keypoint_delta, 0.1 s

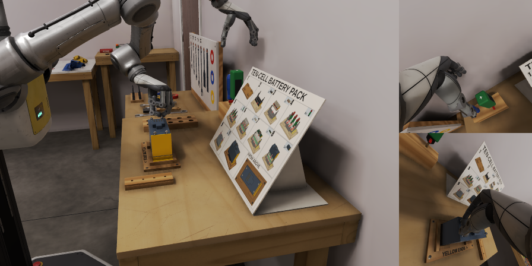R -135 334 1020, 7 95 -30, 95 -16 -28, 0, tips 18 42 122, 19 58 123, 7 47 75, -11 45 66. L 140 122 1202, 1 100 3, -98 1 -21, 99, tips 9 6 133, 25 -110 135, 6 -110 135, -11 -109 131. Base. Camera 448, -1 36 93, 100 2 0

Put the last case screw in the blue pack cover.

R500500500t500499500i500501500m500500501r500500500 L500500500517500504484500496t502489500i500509500m500510500r500511500 B500500500
